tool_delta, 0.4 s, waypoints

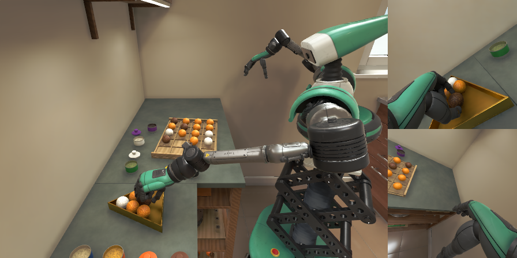R 343 293 1174, 0 100 0, -84 0 54, 96, tips 15 -12 123, 21 106 124, 4 106 125, -13 107 122, -28 104 102. L -154 507 482, -32 95 -3, 95 32 8, 19, tips 15 -22 124, 15 -69 125, 7 -43 69, -10 -41 61, -22 -40 56. Camera 544, 0 47 88, 100 1 0

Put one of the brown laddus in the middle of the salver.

R500500500 L500500499500500500499t500501500i500500501m500500501r500500500l500501500
